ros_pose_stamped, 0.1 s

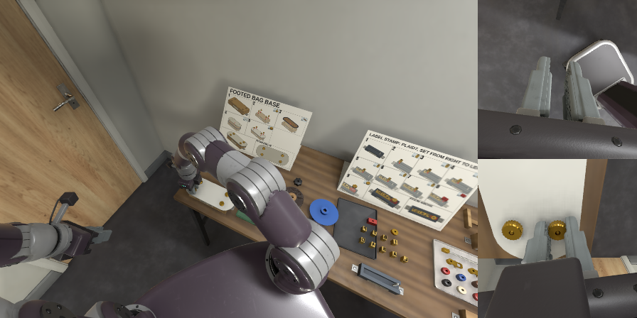R 511 -25 59, 0 -1 -100, -77 63 0, 19. L 331 246 294, 30 -27 -92, -67 -74 -1, 18. Base. Head -23 53. Camera 11 -28 884, 56 -24 -80, -39 -92 0
right_pose: {position: {x: 0.5110, y: -0.0246, z: 0.0592}, orientation: {x: 0.427, y: -0.904, z: 0.003, w: 0.001}}
right_gripper: {position: 0.0193}
left_pose: {position: {x: 0.3312, y: 0.2458, z: 0.2937}, orientation: {x: 0.912, y: -0.355, z: 0.192, w: 0.070}}
left_gripper: {position: 0.0180}
base: {forward: 0.0000, left: 0.0000, turn_left: 0.000}
head: {pan: -0.398, tilt: 0.921}

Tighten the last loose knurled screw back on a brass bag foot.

right_pose: {position: {x: 0.5105, y: -0.0245, z: 0.0584}, orientation: {x: 0.297, y: -0.955, z: 0.003, w: 0.002}}
right_gripper: {position: 0.0132}
left_pose: {position: {x: 0.3314, y: 0.2458, z: 0.2937}, orientation: {x: 0.912, y: -0.355, z: 0.192, w: 0.070}}
base: {forward: 0.0000, left: 0.0002, turn_left: 0.000}
